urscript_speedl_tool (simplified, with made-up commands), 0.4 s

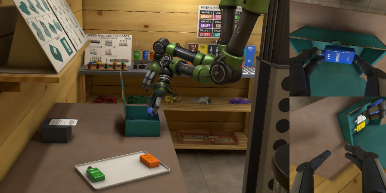R 25 476 1906, -37 84 -40, -17 -48 -86, 35, tips 0 -27 146, 12 25 147, -12 25 147. L 50 532 1682, -36 93 4, 6 7 -100, 76, tips 0 45 145, 12 -56 146, -12 -39 147. Base. Camera 1422, 1 27 96, 100 -3 0

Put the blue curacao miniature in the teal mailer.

right: speedl(in_tool([0.000, 0.000, 0.000, 0.00, 0.00, 0.00]), a=5)
right: rq_move(185)
right: set_thumb([0.000, 0.000, 0.000])
right: set_index([0.000, 0.000, 0.000])
right: set_middle([0.000, 0.000, 0.000])
left: speedl(in_tool([0.025, 0.011, 0.074, -0.10, 0.18, -0.01]), a=5)
left: rq_move(132)
left: set_thumb([0.000, 0.000, 0.000])
left: set_index([0.000, 0.000, 0.000])
left: set_middle([0.000, 0.000, 0.000])
set_base([0.000, 0.000, 0.000])
